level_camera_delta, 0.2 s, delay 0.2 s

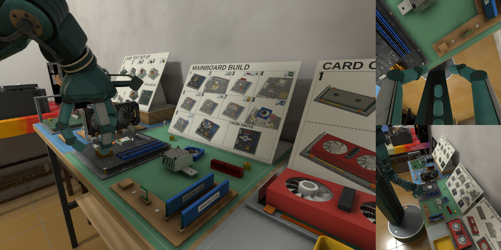R -194 150 383, 0 100 0, -29 0 -96, 50, tips 0 -33 152, 29 17 153, -28 16 153. Base. Camera 1060, -1 29 96, 100 2 0

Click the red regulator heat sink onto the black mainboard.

R501500500500500500499t500500500i501500500m500500500 B521498410
